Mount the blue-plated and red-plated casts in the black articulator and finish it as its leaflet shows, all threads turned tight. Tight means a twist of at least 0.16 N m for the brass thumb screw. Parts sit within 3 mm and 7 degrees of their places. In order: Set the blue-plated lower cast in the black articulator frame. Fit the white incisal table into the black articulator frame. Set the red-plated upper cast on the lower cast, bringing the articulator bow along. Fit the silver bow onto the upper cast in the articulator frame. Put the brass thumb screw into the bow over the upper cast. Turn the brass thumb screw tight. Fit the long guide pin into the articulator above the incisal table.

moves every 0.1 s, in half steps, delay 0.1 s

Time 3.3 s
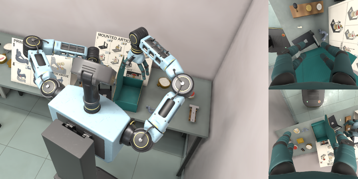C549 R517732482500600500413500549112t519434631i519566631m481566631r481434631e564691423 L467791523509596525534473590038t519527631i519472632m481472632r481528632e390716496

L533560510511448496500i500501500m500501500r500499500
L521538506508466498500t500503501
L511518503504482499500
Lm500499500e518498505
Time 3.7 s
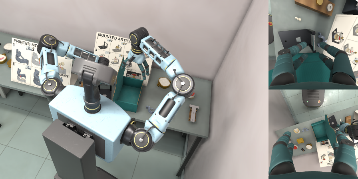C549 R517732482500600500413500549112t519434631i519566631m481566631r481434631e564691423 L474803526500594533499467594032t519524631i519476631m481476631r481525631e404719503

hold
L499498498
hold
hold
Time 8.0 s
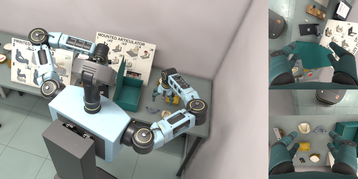C549 R565797485499600500403499523082t519451631i519549631m481549631r481451631e585721413 L474759506499594535495465594082t519549631i519451631m481451631r481550631e398705497

R562580503501490497500 L499458471
R542556501501492497500 L499478484
R528536501
R513518500 L497496497
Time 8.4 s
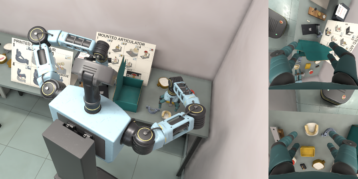C549 R576810485500600499401500516082t519451631i519549631m481549631r481451631e585730414 L474752501499594535496465594082t519549631i519451631m481451631r481550631e399702496

hold
hold
R499498498
L499500498
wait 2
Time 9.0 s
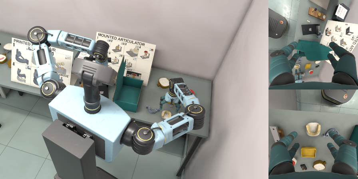C549 R577812486500600500401500516082t519451631i519549631m481549631r481451631e585731414 L473752501499594535496465594082t519549631i519451631m481451631r481550631e399702496

L499500498
R497498497
Re497494505
hold
R499498498
hold
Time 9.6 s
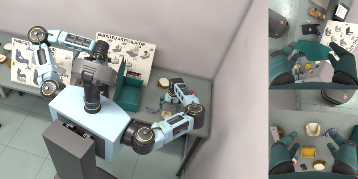C549 R577812485500600500401500516082t519451631i519549631m481549631r481451631e585730414 L473752501499594535496465594082t519549631i519451631m481451631r481550631e399702496

L499500498
R499504498500498500500t500505500i500495500m500495500r500505500
R499514498
R499534498t500505500i500495500m500495500r500505500
R499554498t500502500i500497500m500497500r500503500
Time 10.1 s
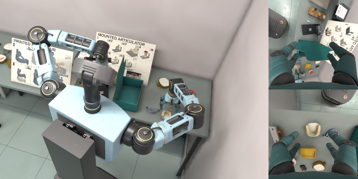C549 R577813486500600500401500515076t519454631i519546631m481546631r481454631e585730414 L474752502499594535496465594082t519549631i519451631m481451631r481550631e399702496

R499568498500498500500t500510500i500485500m500485500r500515500
R499574498t500505500i500492500m500492500r500508500
R499570498t500514499i500480498m500480498r500520498
R499560498t500496500i500506500m500506500r500494500
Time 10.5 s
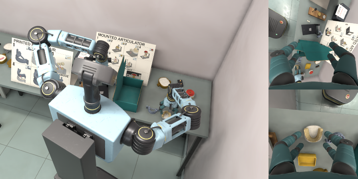C549 R577826486500600499401500514058t519462631i519536631m481536631r481464631e583737416 L474752502499594535496465594082t519549631i519451631m481451631r481550631e399702496

R499542498t500495500i500508500m500508500r500492500
R499530496t500493500i500510500
R499516498r500493500
Rt500499500i500502500r500497500
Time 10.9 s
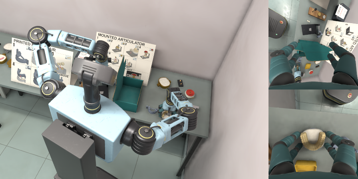C549 R577834486500600499401500514067t519458631i519541631m481540631r481460631e580742418 L473752502499594535496465594082t519549631i519451631m481451631r481550631e399702496

Rr500499500
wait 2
Rt500506500i500494500m500494500r500506500
Rt500502500i500497500m500497500r500503500
Rt500509499i500485499m500485499r500514499
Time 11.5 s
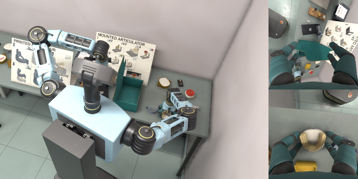C549 R577834486500600500401500514067t519459631i519542631m481541631r481459631e580742418 L473752502499594535496465594082t519549631i519451631m481451631r481550631e399702496

Rt500505500i500495500m500495500r500505500
Rt500505500i500495500m500495500r500505500
Rt500506500i500491499m500490499r500511499
Rt500515498i500477495m500476495r500524495
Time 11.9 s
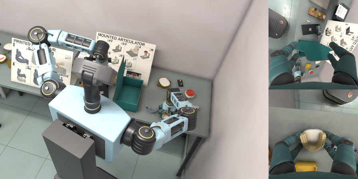C549 R577834486500600500401500514056t519464631i519536631m481535631r481465631e580742418 L474752502499594535496465594082t519549631i519451631m481451631r481550631e399702496

Rt500523495i500465489m500465489r500535489
hold
R499496498m500466489e499492503
R499490498
R499480498
R499468496
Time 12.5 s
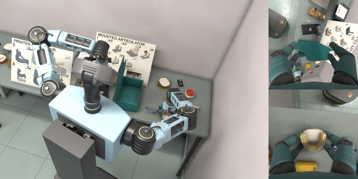C549 R577834486500600500401500514053t519465631i519535631m481534631r481466631e580741419 L474752502499594535496465594082t519549631i519451631m481451631r481550631e399702496

R499452496500502500500
R499436498500504500500
R499420498500514500500
R499410498500526500500
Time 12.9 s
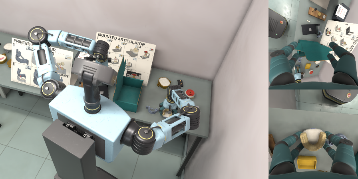C549 R577826486500600500401500515053t519465631i519535631m481534631r481466631e582737417 L474752502499594535496465594082t519549631i519451631m481451631r481550631e399702496

R499404498500542500500e513454487
R499402498500558500500e511448488
R499402498500576500500e507452489
R497402499499590503500e504456492
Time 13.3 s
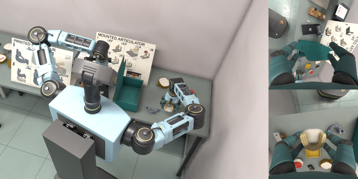C549 R577810486500600500407500538053t519465631i519535631m481534631r481466631e585729413 L474752502499594534496465594082t519549631i519451631m481451631r481550631e399702496

R497402499499598503500e502458493
R499402498498600501500e499458496
R499402498500600500500e498456494
R499402498500600500500
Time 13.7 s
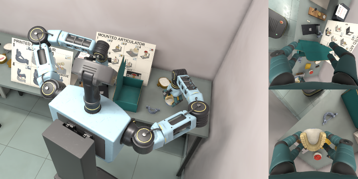C549 R577792486500600500444500583053t519465631i519535631m481534631r481466631e586721411 L474752502499594535496465594082t519549631i519451631m481451631r481550631e399702496

R499402498500600500500
R497402499500600500500
R497402499500600500500e489458499
R499402498500600500500e487456500
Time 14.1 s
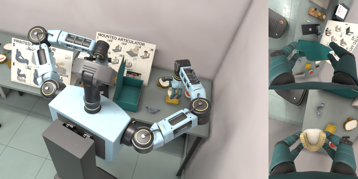C549 R577775486500600500503500600053t519465631i519535631m481534631r481466631e586713409 L474752502499594535496465594082t519549631i519451631m481451631r481550631e399702496

R499404496501598502500e486456502
R497410497501592502500e484460503
R497422497500580500500
R499436498500566500500
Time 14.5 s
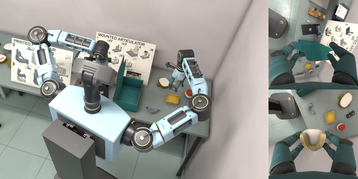C549 R577758486500600501560500580053t519465631i519535631m481534631r481466631e584705409 L474752502499594535496465594082t519549631i519451631m481451631r481550631e399702496

R499454498500548500500
R499468498500532500500
hold
R499492498500506500500
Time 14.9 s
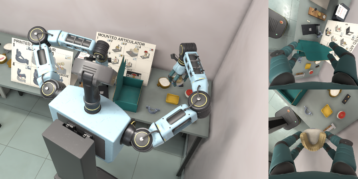C549 R577748486500600501583500556053t519465631i519535631m481534631r481466631e582701409 L474752502499594535496465594082t519549631i519451631m481451631r481550631e399702496

hold
hold
hold
B500501500
B500505498
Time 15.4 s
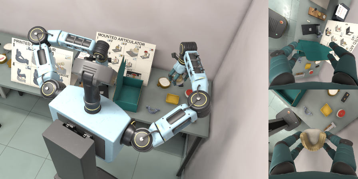C549 R577748486500600500585500553053t519465631i519535631m481534631r481466631e582701409 L474752502499594535496465594082t519549631i519451631m481451631r481550631e399702496

B500511496
B499517493
B499523491
B499528490
